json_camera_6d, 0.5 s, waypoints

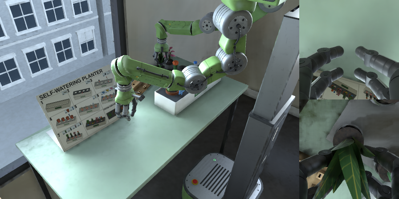R 79 -252 1687, 0 79 61, 100 -3 3, 25, tips 19 -17 146, 18 24 146, -18 5 143, -18 -5 143. L -103 70 1125, 1 79 61, -45 55 -71, 16, tips 19 16 147, 18 -16 146, -18 -16 147, -18 16 146. Base. Camera 1744, 0 -79 -61
{"right": {"position": [0.079, -0.252, 1.687], "rotation": [-0.042, -0.609, 0.792, 0.999, -0.028, 0.031], "gripper": 0.025, "thumb": [0.019, -0.017, 0.146], "index": [0.018, 0.024, 0.146], "middle": [-0.018, 0.005, 0.143], "ring": [-0.018, -0.005, 0.143]}, "left": {"position": [-0.103, 0.070, 1.125], "rotation": [0.895, 0.267, -0.357, -0.446, 0.547, -0.709], "gripper": 0.016, "thumb": [0.019, 0.016, 0.147], "index": [0.018, -0.016, 0.146], "middle": [-0.018, -0.016, 0.147], "ring": [-0.018, 0.016, 0.146]}, "base": [0.000, 0.000, 0.000]}

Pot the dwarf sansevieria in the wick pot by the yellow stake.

{"right": {"position": [0.079, -0.288, 1.652], "rotation": [-0.033, -0.610, 0.791, 0.999, -0.022, 0.025], "gripper": 0.010, "thumb": [0.019, 0.001, 0.138], "index": [0.018, -0.002, 0.136], "middle": [-0.018, -0.012, 0.134], "ring": [-0.018, 0.012, 0.134]}, "left": {"position": [-0.103, 0.070, 1.126], "rotation": [0.895, 0.267, -0.357, -0.446, 0.547, -0.708], "gripper": 0.016, "thumb": [0.019, 0.015, 0.146], "index": [0.018, -0.015, 0.146], "middle": [-0.018, -0.016, 0.147], "ring": [-0.018, 0.016, 0.146]}, "base": [0.000, 0.000, 0.000]}
